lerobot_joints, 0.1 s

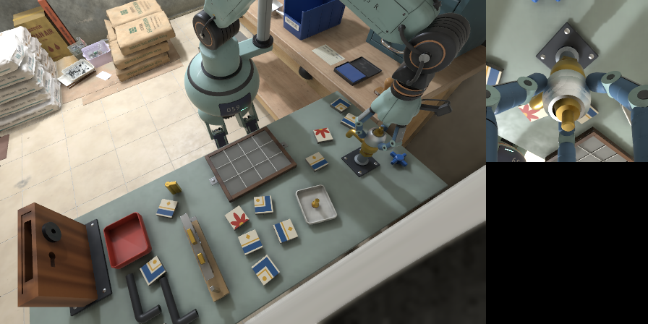R joints -22 33 72 -4 68 94, 537 215 128, 0 -1 -100, 32 -95 1, 44, tips 0 -30 147, 25 14 147, -27 15 147. Torso joints 256. Base. Camera 757 -217 642, -51 15 -85, 41 91 -9
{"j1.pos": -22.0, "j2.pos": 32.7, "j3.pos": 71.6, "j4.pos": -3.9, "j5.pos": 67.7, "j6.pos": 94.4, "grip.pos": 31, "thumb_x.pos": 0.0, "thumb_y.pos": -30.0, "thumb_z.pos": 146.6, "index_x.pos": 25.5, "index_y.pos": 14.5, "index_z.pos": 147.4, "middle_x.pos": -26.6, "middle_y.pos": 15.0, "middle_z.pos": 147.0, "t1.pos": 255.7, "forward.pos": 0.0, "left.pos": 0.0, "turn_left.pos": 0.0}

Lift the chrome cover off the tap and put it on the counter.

{"j1.pos": -22.1, "j2.pos": 32.7, "j3.pos": 71.6, "j4.pos": -3.9, "j5.pos": 67.8, "j6.pos": 94.4, "grip.pos": 18, "thumb_x.pos": 0.0, "thumb_y.pos": -13.2, "thumb_z.pos": 139.6, "index_x.pos": 1.9, "index_y.pos": 1.0, "index_z.pos": 134.9, "middle_x.pos": -3.7, "middle_y.pos": 2.5, "middle_z.pos": 136.1, "t1.pos": 255.7, "forward.pos": -0.1, "left.pos": 0.1, "turn_left.pos": 0.0}
